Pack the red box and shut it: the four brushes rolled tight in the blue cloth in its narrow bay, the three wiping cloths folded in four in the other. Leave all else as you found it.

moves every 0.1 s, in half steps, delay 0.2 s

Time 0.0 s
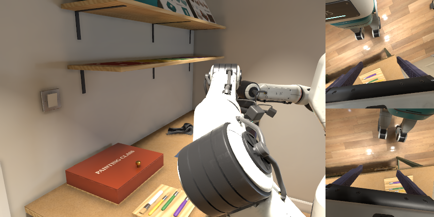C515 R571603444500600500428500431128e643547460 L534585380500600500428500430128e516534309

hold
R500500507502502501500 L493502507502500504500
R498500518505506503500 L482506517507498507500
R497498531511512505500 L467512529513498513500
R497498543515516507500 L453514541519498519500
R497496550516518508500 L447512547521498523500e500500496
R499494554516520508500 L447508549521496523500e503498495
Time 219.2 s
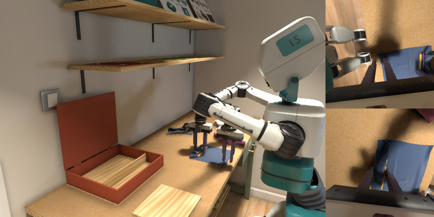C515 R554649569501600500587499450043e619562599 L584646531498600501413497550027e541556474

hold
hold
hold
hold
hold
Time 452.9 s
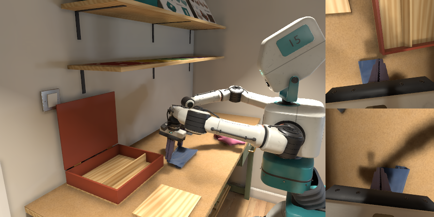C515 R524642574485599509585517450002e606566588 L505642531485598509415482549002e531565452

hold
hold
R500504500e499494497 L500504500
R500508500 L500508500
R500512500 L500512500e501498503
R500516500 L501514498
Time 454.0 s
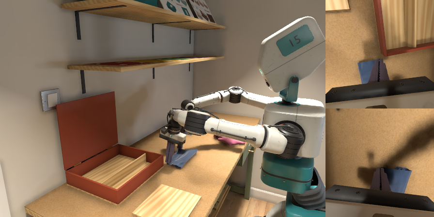C515 R524646574485599509585517450002e606568587 L506647531485598509415482549002e530566452

R500502500
hold
hold
hold
R500500500500500500511 L500500500500500500511
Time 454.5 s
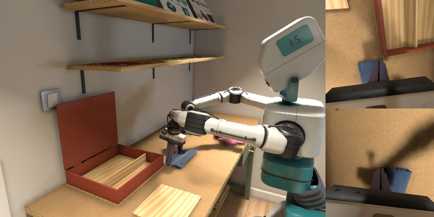C515 R524647574485599509585517450002e606568588 L506647531485598509415482549002e530567452

hold
hold
hold
hold
hold
R500500500500500500509 L500500500500500500509
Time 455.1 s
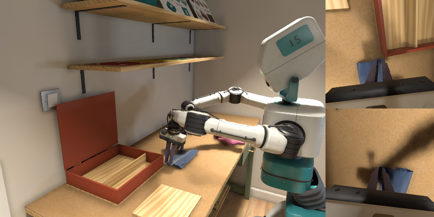C515 R524647574485599509585517450013e606568588 L506647531485598509415482549013e530567452

hold
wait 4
R503490499500498500503 L501494498
R504480498500498500506 L503486499498502499505
R506470499499500497500 L504476498
R508464498499500497515 L506470499499500497510
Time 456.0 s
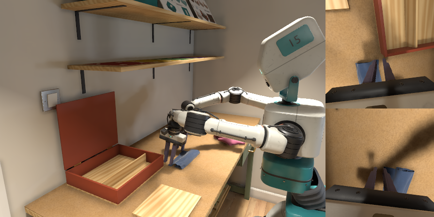C515 R525647574485599509585517451022e606568588 L506647531485598509415483549022e530567452

R515466495498500496500 L507468497
R524472492496500495512 L509470494498500496512
R534478488497500493500 L515474491496500495500
R536480488495500492512 L522480488495500492512
R539482487496500491500e514482509 L527482487495500492500
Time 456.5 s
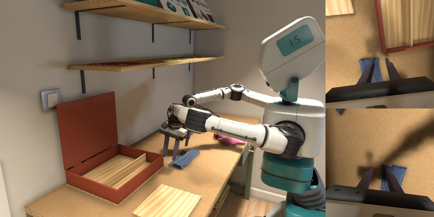C515 R528638573488599507586514451049e608564589 L507639530487599508415485550044e531564451

R539486487495500490509e512484507 L526484486495500492513
R540494482495500490500e512488507 L527490484495500490500
R538502481494500491505e511498509 L529496485493500489506e501494498
R531506484495500492500 L526502486495500490500e502492501
R524504489497500493500 L518502490495500492500e500498500
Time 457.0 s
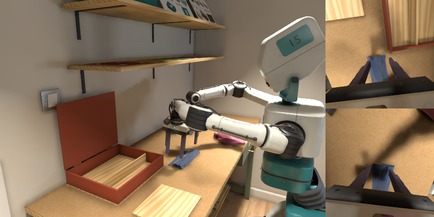C515 R538634569495600503587505450070e612560592 L514635526494600503414493550069e531562450

R513502494 L509502494
hold
R500500500
hold
hold
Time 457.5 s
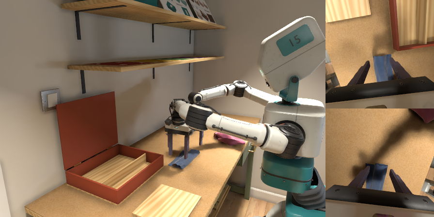C515 R544635567500600501587501450075e613560594 L518635524500600500414500550075e531561450

hold
R500508500 L500508500
R500516500 L500516500
R503524499501500503500 L499524497502500501500
R503530499 L499530497502500504500
R502532501501500503500 L499532497502500504500
R502534501501500503500 L499534497501500503500
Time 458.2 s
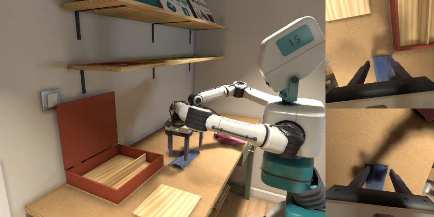C515 R544638566499600501587501450075e614561594 L518638523500600500414500550075e531563449

R502534501 L499534497502500504500
R501532498501500503500 L501532498
R501526498 L501526498
R502518501502500501500 L500518500501500503500
R502508501 L498508499
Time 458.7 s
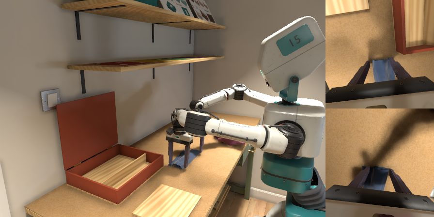C515 R544648566496600502587504450075e614566596 L518648523497600502414496550075e529567448

hold
hold
hold
R498500499499500502496 L500500500500500500496
hold
